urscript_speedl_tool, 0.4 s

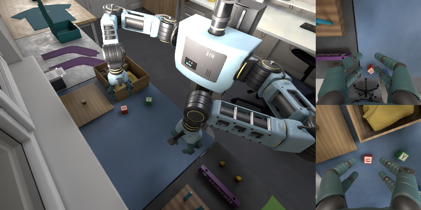R -156 584 543, 0 100 1, 93 0 37, 49, tips 19 -33 131, 19 33 131, -19 33 131, -19 -32 131. L 121 560 269, 0 100 0, -61 0 79, 26, tips 19 21 131, 19 -21 131, -19 -21 131, -19 21 131. Base. Camera 716, 3 78 63, 100 -4 0

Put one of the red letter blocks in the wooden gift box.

speedl(in_tool([-0.059, -0.003, 0.073, -0.01, 0.00, 0.12]), a=5) # right
rq_move(140) # right
set_thumb([0.000, 0.000, 0.000]) # right
set_index([0.000, 0.000, 0.000]) # right
set_middle([0.000, 0.000, 0.000]) # right
set_ring([0.000, 0.000, 0.000]) # right
speedl(in_tool([0.000, -0.001, 0.000, 0.00, 0.00, 0.00]), a=5) # left
rq_move(196) # left
set_thumb([0.000, 0.000, 0.000]) # left
set_index([0.000, 0.000, 0.000]) # left
set_middle([0.000, 0.000, 0.000]) # left
set_ring([0.000, 0.000, 0.000]) # left
set_base([0.000, 0.000, 0.000])
